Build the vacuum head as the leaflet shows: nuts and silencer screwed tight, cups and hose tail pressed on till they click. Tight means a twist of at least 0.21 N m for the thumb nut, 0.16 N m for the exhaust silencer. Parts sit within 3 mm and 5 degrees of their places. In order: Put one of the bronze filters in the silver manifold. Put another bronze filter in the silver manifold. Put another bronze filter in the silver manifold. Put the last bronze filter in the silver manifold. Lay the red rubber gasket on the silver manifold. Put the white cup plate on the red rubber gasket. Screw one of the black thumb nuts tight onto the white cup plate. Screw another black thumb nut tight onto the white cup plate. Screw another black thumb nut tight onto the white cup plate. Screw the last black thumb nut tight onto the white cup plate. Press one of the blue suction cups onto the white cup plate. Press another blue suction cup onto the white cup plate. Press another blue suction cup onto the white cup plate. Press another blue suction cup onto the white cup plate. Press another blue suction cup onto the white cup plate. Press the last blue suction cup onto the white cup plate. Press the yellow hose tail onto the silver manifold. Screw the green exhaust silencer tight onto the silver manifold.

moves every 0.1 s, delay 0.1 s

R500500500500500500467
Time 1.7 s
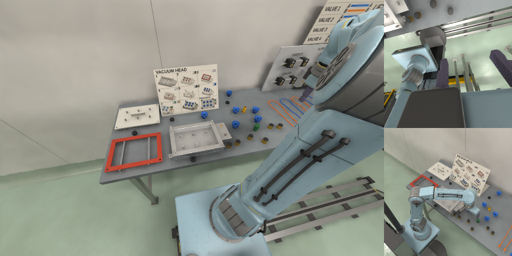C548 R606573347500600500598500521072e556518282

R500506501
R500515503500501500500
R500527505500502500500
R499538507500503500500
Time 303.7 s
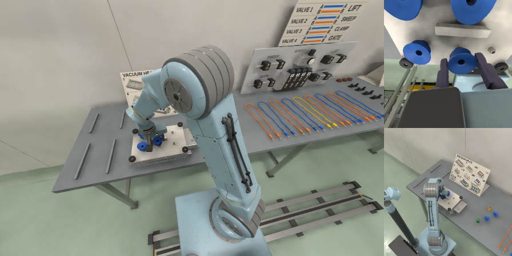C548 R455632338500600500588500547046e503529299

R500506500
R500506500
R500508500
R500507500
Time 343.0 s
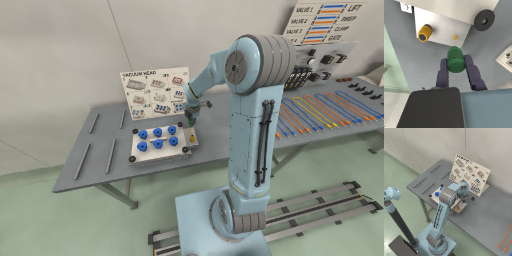C548 R502629369500600500434500575028e532527313

R498509500
R500505500500500500500
R500502500
hold
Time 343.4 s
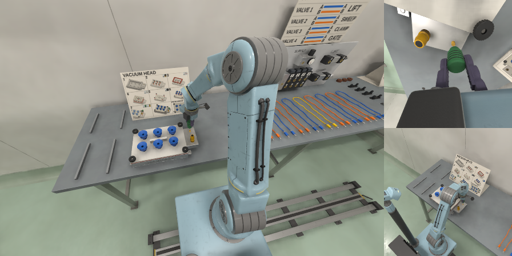C548 R501631369500600500434500575028e531528314

R500501500
hold
hold
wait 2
R501506500
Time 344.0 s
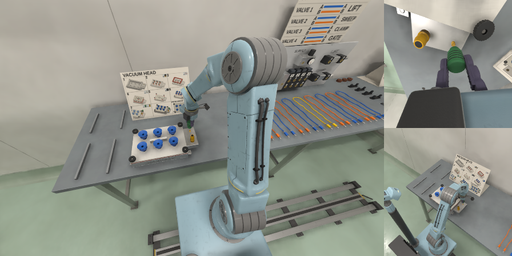C548 R501632369500600500434500575028e531528315

R501512500
R500514500
R500512500
R500509500
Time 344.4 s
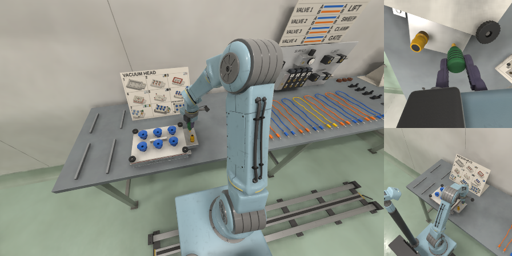C548 R502636369500600500434500575028e531530317

R500507500
R500505500
R500505500
R500505500
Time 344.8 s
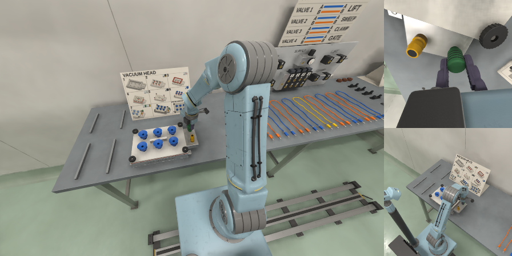C548 R502640369500600500434499575028e530531319

R500504500
hold
hold
R499502499500511500500
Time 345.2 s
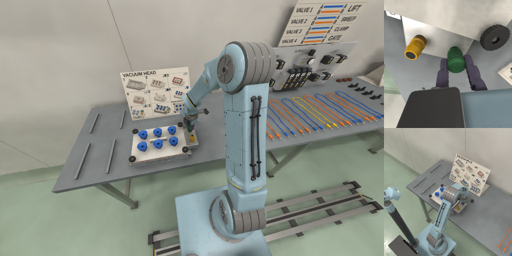C548 R501640369500600500434500575028e530531320

R498502498500525500500
R496502498500539500500
R494502498500550500500
R494502499500555500500
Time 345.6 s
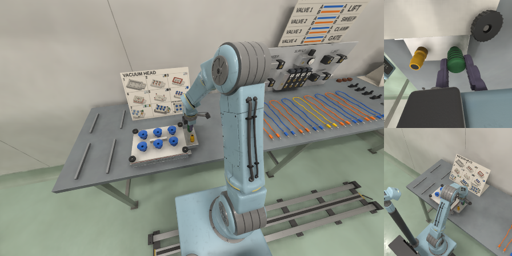C548 R500640369500600501482499598028e525531318

R493502500499556500500e479502494
R494502502499556500500e478503495
R494502503500556500500
R495502504500556500500
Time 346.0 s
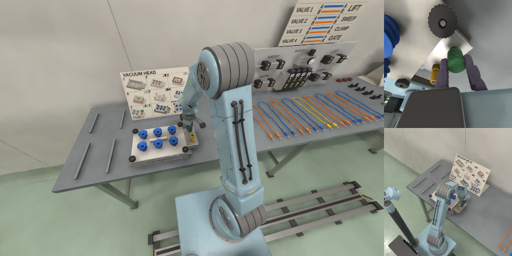C548 R497640369500600501562499578028e516531315

R496502505499556501500
R498502506499556501500
R499502506500556501500
R500502506500555500500
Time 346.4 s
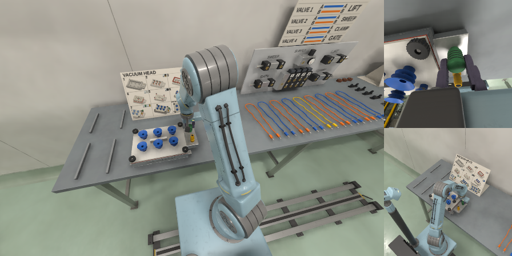C548 R496640371500600500599499517028e510532314

R501502506500556501500
R503502506500556501500
R504502505500557501500
R505502504500557501500e478509497
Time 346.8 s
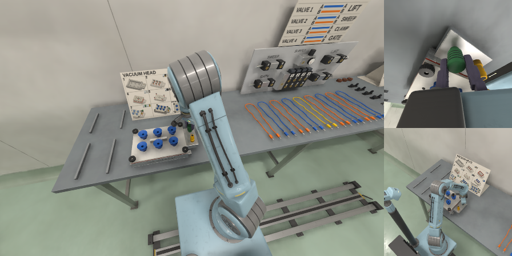C548 R497640374501600500571500430028e501536312

R506502503500557501500
R506502501500555501500
R507502500500555501500
R507502498500557501500
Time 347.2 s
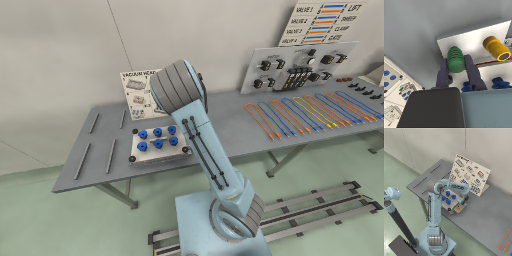C548 R499640375500600500494500400028e491540310

R506502497500554500500
R505502497500545500500
R503502497500532500500
R501502498500516500500
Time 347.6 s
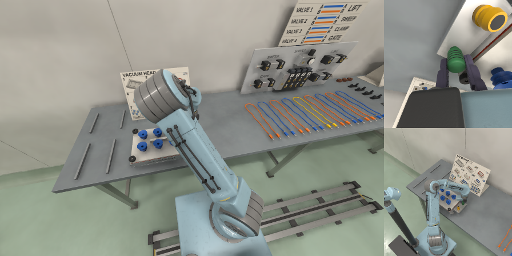C548 R501640375500600500434500425028e484544309

R500502499500506500500
hold
hold
R500502499500500500514
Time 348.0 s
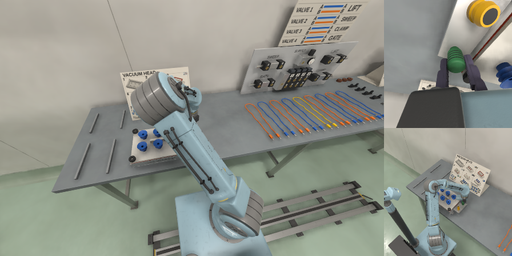C548 R501640375500600500430500428028e483545308

R500502499500500500511
R499502499
hold
R499500501500496501500
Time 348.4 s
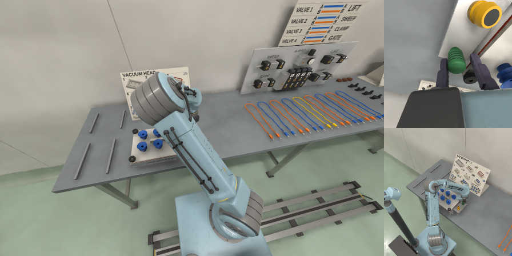C548 R502640375500600500430500428039e483545308

R499500503500488501500
R498499504500476500500
R496499504500461500500
R494499502500451500500
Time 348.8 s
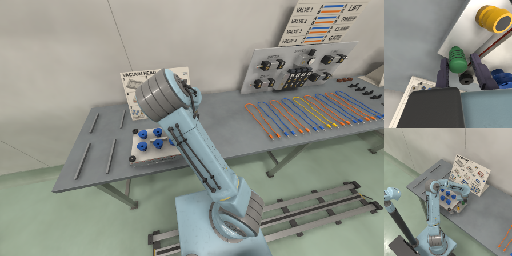C548 R501640376500600500462500408039e488542310

R493500501500450500500
R492500500500449500500
R492500499500450500500
R493500497500450500500
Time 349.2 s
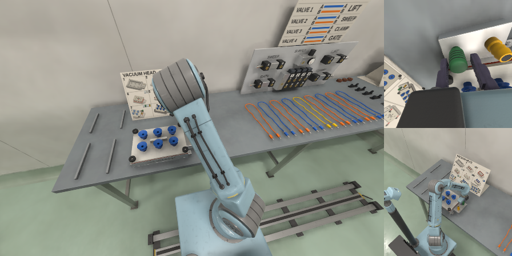C548 R498640376500600500528500404039e495539312

R494500495500448500500
R495500494500449500500
R496499493500449500500
R497500492500449500500e514494500
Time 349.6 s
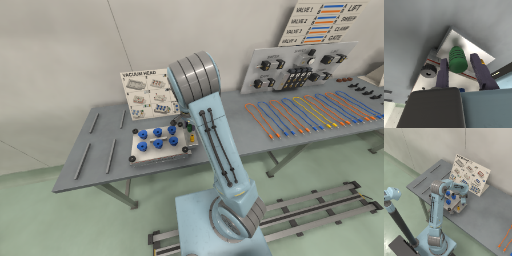C548 R495640374500600500588500452039e502536313

R499500492500449500500e514494500
R500500492500449500500e515494501
R502500493501450500500
R503500493500449500500
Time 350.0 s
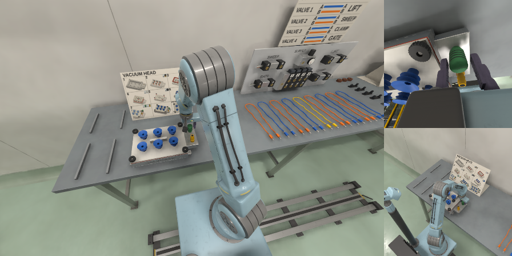C548 R495641370500600500593500537039e511532314

R505500494500449500500
R506500495500449500500
R507499495500448500500
R507500498500450500500
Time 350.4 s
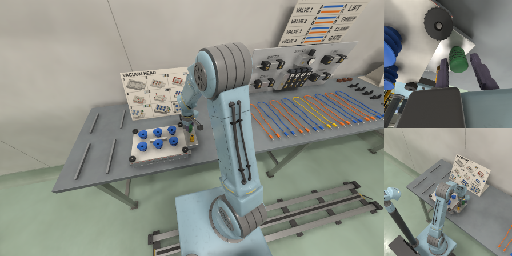C548 R497641368500600500547500588039e517531315

R508500499500450500500
R508500500500449500500
R508500502500450501500
R506500503500454501500
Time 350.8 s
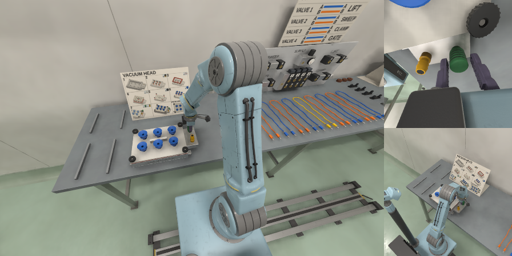C548 R500640368500600500473500596039e525530317

R505500503500463500500
R502500503500476500500
R500500504500486500500
R499500503500493500482
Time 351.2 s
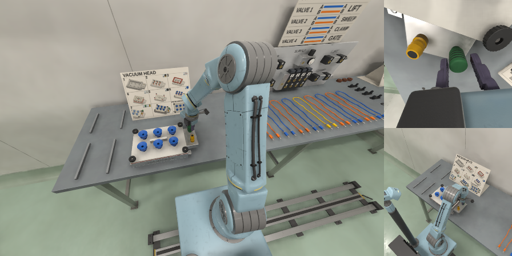C548 R502640369500600500429500571039e531531320

hold
hold
hold
hold
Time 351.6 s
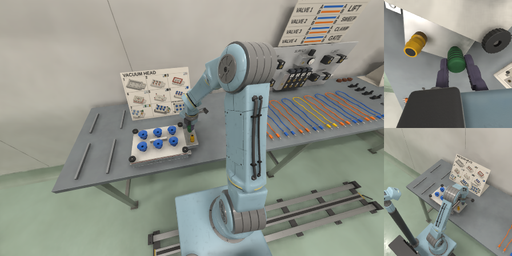C548 R502640370500600500428500569028e531531320

hold
R499500499500507500500
R498500498500518500490
R497500498500530500500
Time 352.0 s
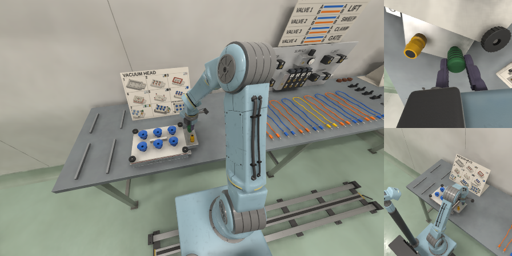C548 R501640369500600500437500578028e530531320

R495500498500542500500e484499493
R494501498500549500500e481499492
R494501499500550500500
R494501500500551500500
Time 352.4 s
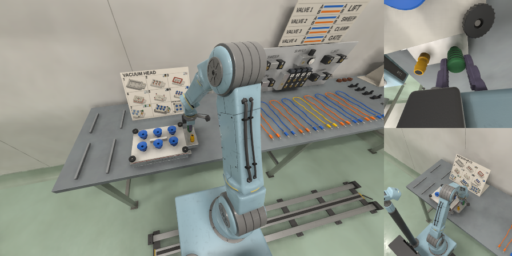C548 R499640368500600500502500600028e522531317

R494501501500551500500
R495501503500551500500
R495501504500552500500
R496501504500551500500
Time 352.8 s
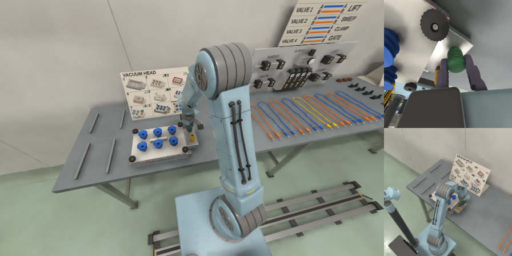C548 R497640370500600500572500570028e515531315

R497501505500551500500
R498501506500552500500
R499501506500551500500
R501501506500551500500e481506497
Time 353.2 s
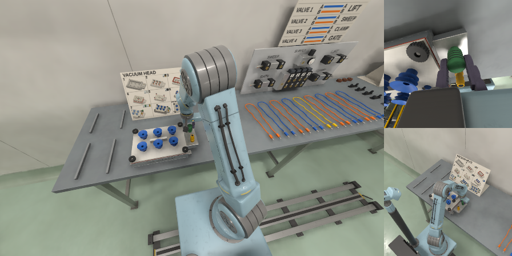C548 R496640372500600500600500499028e508533314

R502501506500551500500e480506497
R503501505500551500500e482506498
R504501504500551500500e483507498
R505501503500550500500e483507497
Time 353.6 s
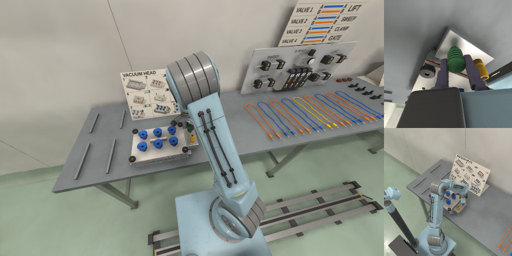C548 R497640374501600500570500429028e500536312

R505501502500551500500e482508497
R506501501500550500500e482508497
R506501500500550501500e481509496
R506501499500552500500e480510496
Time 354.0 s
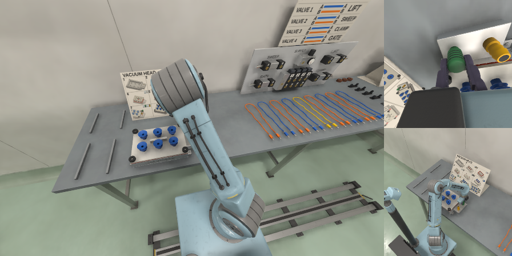C548 R499640375500600500509500400028e494539311

R506501498500550500500e481511495
R505501497500545501500e482511495
R504501497500536500500e484509496
R502501498500523500500
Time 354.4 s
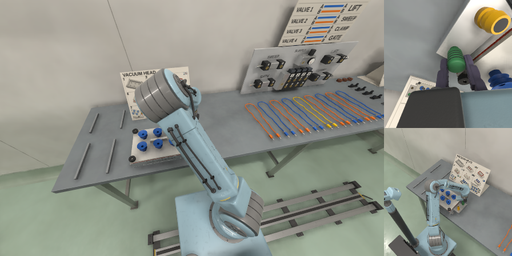C548 R501640375500600500437500422028e484544309

R501501499500510500500
R500501499
hold
hold
R500501499500500500515
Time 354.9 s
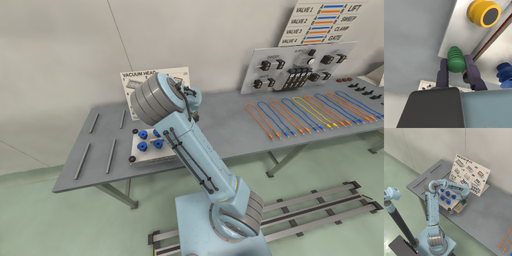C548 R501640375500600500430500428028e483545308

R500501499500500500511
hold
hold
R499501500500495500500
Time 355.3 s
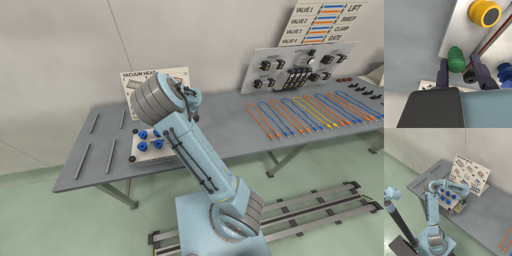C548 R502641375500600500430500429039e483545308

R500501502500488500500
R498500504500475500500
R496500504500460500500
R494500503499451500500
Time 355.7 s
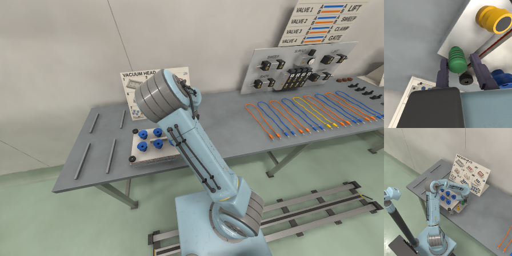C548 R501641376500600500461500408039e488542310

R493500501500450500500
R492499500500449500500
R492499498500449500500
R493500497500449500500
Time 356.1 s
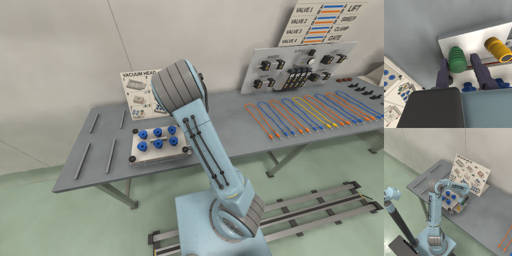C548 R497641376500600500537500407039e496538312

R494500496500449500500
R495500494500450500500
R496500493500450500500
R497500492500449500500
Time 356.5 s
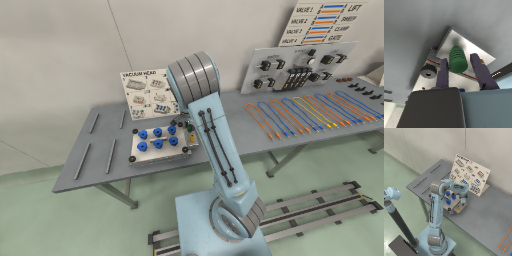C548 R495641374500600500592500460039e504535314

R499500492500449500500
R501500493500449500500
R502499493500449500500
R503500493500450500500
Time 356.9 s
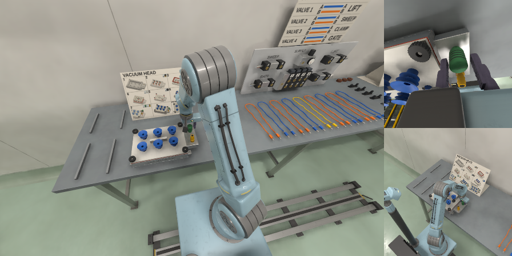C548 R495641370500600500593500537039e512532315

R504500493500449500500e514496501
R506500495500449500500e514497501
R507500496500450500500
R508500498500449500500
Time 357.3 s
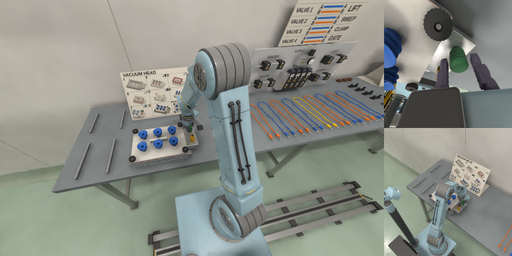C548 R497641368500600500540500592039e519531316

R508500499501448500500
R508500500500449501500
R508500501500450500500
R506500503500454500500
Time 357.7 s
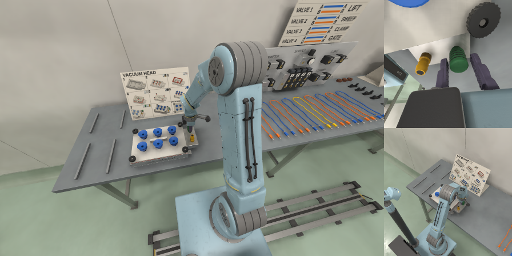C548 R501641368500600500464500593039e527531318

R503500503500464500500
R502500504500476500500
R500500503500486500500
R500500502500493500482
